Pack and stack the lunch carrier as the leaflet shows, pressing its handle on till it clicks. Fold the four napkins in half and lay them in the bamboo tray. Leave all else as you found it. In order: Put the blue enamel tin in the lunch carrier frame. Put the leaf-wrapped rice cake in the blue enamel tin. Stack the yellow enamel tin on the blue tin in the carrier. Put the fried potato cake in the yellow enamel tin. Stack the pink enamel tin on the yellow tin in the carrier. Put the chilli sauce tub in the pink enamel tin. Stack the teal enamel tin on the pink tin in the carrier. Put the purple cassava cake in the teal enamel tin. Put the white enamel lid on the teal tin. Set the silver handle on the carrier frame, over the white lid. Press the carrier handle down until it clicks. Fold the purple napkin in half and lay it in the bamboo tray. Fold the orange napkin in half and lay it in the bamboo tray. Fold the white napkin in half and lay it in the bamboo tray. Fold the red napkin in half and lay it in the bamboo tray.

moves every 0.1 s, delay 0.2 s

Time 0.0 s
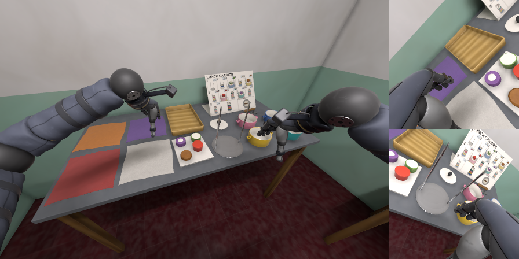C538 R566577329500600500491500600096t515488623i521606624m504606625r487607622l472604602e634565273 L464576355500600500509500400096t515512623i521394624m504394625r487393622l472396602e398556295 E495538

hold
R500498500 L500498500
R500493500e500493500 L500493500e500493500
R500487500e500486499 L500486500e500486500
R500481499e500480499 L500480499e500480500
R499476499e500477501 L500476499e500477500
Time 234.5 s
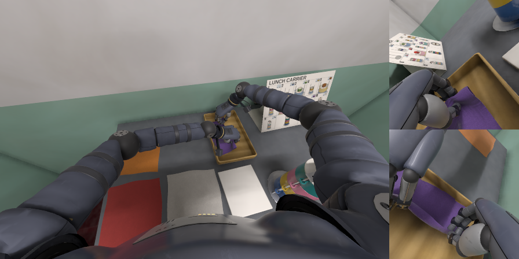C554 R547652373519598504404520482000t516546621i521559624m504557624r488556622l472558609e597574315 L553652338522596516405524482000t515456621i521443624m504443624r488445622l472443610e447592300 E491554

R508505501 L508505501
R508505501 L508505501
R508505501 L508505501
R507505501 L507505502
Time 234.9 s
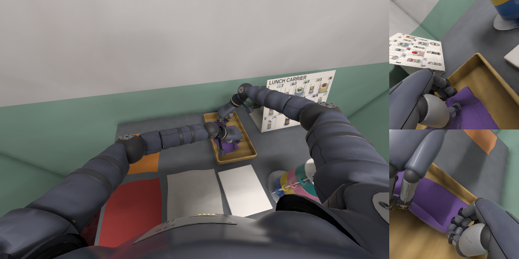C554 R551654373519598504404520482000t516546621i521559624m504557624r488556622l472558609e597575314 L557654339522596516405525482000t515456621i521443624m504443624r488445622l472443610e453595298 E491554

R506504501 L506504501
R504502501 L504502500
L502501500
hold
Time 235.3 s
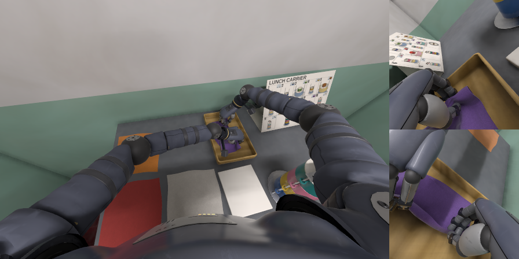C554 R553656374519598503404520482000t516546621i521559624m504557624r488556622l472558609e597576314 L560656339522596516405525482000t515456621i521443624m504443624r488445622l472443610e456595297 E491554

R499500500
hold
hold
R501502500 L501502500
R503504500 L502504501
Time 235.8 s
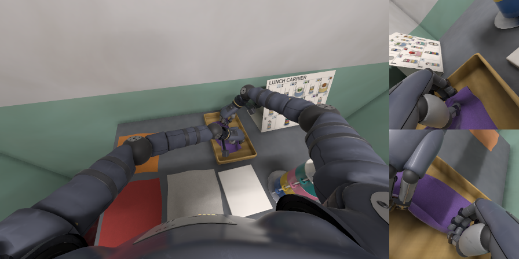C554 R554656374519598503404520482000t516546621i521559624m504557624r488556622l472558609e597576314 L560656339522596516405525482000t515456621i521443624m504443624r488445622l472443610e457595297 E491554

R503504500t500501499i500496499m500501500r500502500l500502500 L503504500t501498499i500503499m500499500r499498500l500498500
R502503500t499491502i500501500m500504501r500506500l500506500 L503503500t500507502i500498501m500496501r499494500l500494500
R501502500t499485503i500504501m500506502r500508500l500508500 Lt500513503i500494501m500493501r500491500
R501501500t499485503i500505501 L501500501t500514503i500493501m500494501l500493500
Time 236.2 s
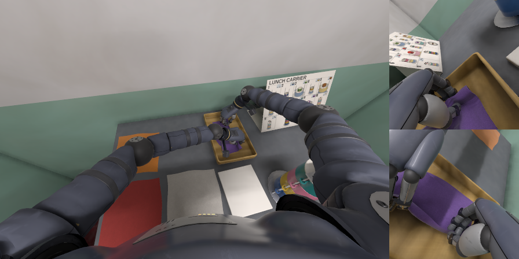C554 R555658374519598503404520482000t516544621i521559624m504559624r488558622l472560609e597577313 L561658340522596516405525482000t515457621i521443624m504442624r487443622l472441610e458596297 E491554

R502500501m500503501 L501500501t500509502
Rt500496501 L502500500
R503499500 L503500500
R504499500 L504501501t500503500
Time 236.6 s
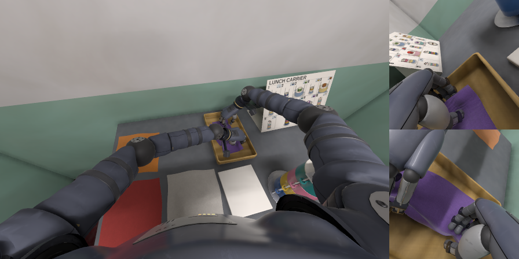C554 R556658374519598504404520482018t515530624i521563625m504563625r488564622l472566609e597577314 L562658340522596516405525482017t515468624i521436625m504436625r488436622l472434610e459596297 E491554

R506500501 L505501501
R507500502 L506501501
R507500502 L507501501
R507500501 L507500501t501500500r500502500l500502500
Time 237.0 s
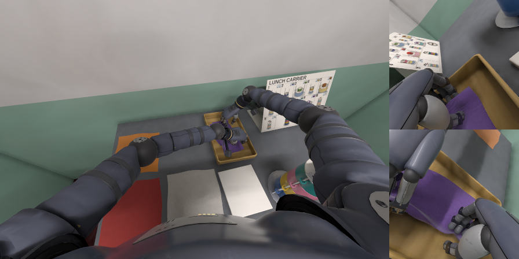C554 R558658375519598504404520482019t515529625i521564625m504564626r488564622l472566609e597577313 L564658340522596516405525482020t515471624i521436625m504436625r488436622l472434610e462596296 E491554

R506499501 L507499501t501493499i500503499m500501500r500505500l500505500
R506497501 L506498501t501487497i500506498m500503499
R505494501 L505495501t501485496i500507498m500504499
R503491500 L503491501t500505501i500497501m500499500r500496500l501496500
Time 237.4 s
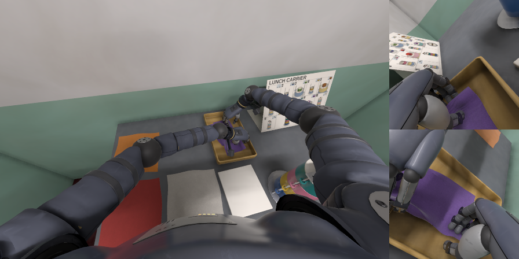C554 R561658375519598503404520482019t515529625i521564625m504564626r488564622l472566609e598577313 L567658341522596516405524482012t515465623i521439624m504437625r488440622l472438610e465595295 E491554

R501487500 L502487501i500495502r500495500
R500484500t500497500i500504500m500504500r500504500l500504500 L500484500t499514503i500492502m500494501r500492500l500492500
R498481500 L497481499
R495478499 L495478499t500505500i500496500m500496500r500496500
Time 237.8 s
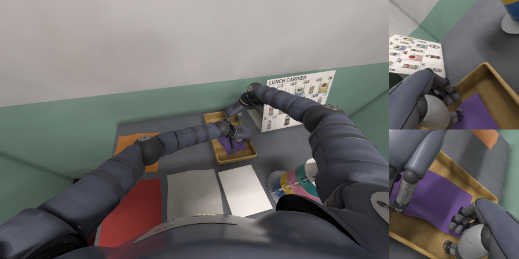C554 R562653375519598504404520482020t515529625i521564625m504564626r488564622l472566609e600575312 L568654341522596516405525482016t515468624i521437625m504436625r488436622l473435610e466594296 E491554

R490476498t500496500i500504500m500504500r500504500l500504500e505486501 L491476498t500505500i500496500m500496500r500496500l500496499e483488510
R487475497 L487475497t500503500m500498500r500498500l500497500
R483476497t500494500i500505500m500505500r500505500l500505500 L482476496t500505500i500495500m500495500r500495500l500495500
R479478496t500497500i500503500m500503500r500503500l500503500 L479478496
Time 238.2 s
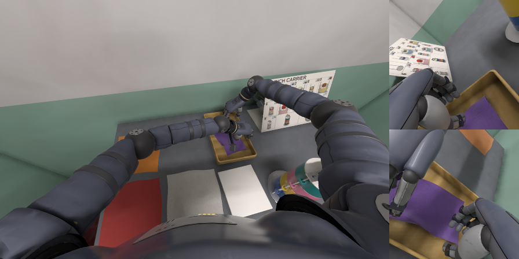C554 R558644375519598504404520482029t515525625i521569625m504569626r488570622l472572609e602571312 L565644340522596516405525482029t515475624i521431626m504431625r488430622l472429609e460590300 E491554

R477482496t500495500i500504500m500504500r500504500l500504500 L477482496t500505500i500495500m500495500r500495500l500495500
R478487496i500503500r500503500 L479487496
R486493497 L487493497
hold
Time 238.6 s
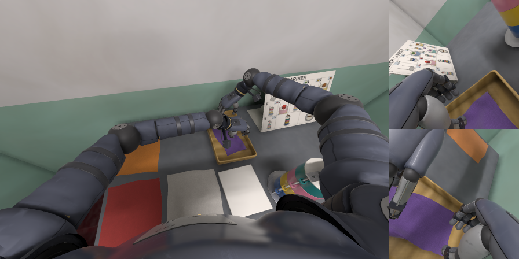C554 R550635373519598504404520482039t515520625i521574625m504574626r488574622l472576609e602567313 L556635339522596517405525482039t515480624i521426626m504426625r488425622l472423610e449587303 E491554

hold
hold
R497500500 L496500500
R493499499t500499500i500501500m500502500r500501500l501502500 L491500499500500501500t500502500i500499500m500499500r500499500l500499500
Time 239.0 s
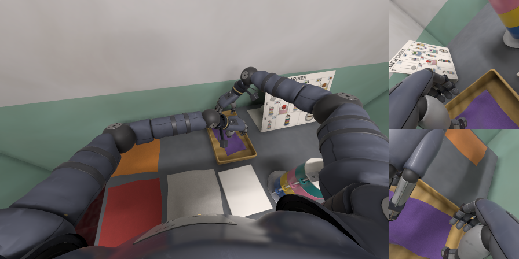C554 R547634373519598504404520482042t515518625i521575625m504575626r488576622l472577609e601566314 L554634338522596516405525482041t515481624i521425626m504425625r488424622l472422610e445586303 E491554

R487499498500501501500 L484500498499501501500
R481500498500502501500t501498500i500502500m500502500r500502500l500503500 L478500497499502502500t500503500i500498500m500497500r500497500l500498500
R475501497500502501500r500502500e491499505 L469500497499503502500m500498500e473492501
R469500496500503502500t500497500i500503500m500502500r500503500l500502500e490499506 L463500495498504503500t501503500i500497500m500497500r500497500l501497500
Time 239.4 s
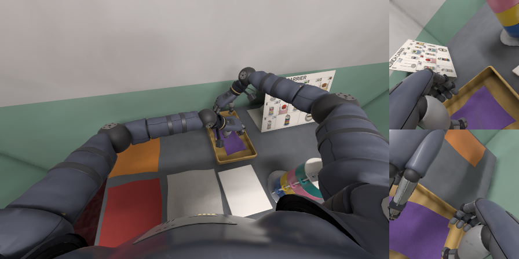C554 R542634372518598503403519484044t515517625i521576625m504577626r488577622l473579609e600567315 L548634338520597515404523483045t514483624i521424626m504423625r488423622l472421610e439586303 E491554

R464499495500503503500e488502506 L458500495498504503500
R462500495500503503500t500497500i500503500m500503500r500503500l500502500e485504507 L457499495498503503500t500502500i500497500m500498500r500498500l500498500
R461501495500504503500l500502500e483503508 L457501495498504503500
R461502495499504503500t500498500i500502500m500502500r500502500l500502500e483502507 L458502495498504504500t500502500i500498500m500498500r500498500l500498500
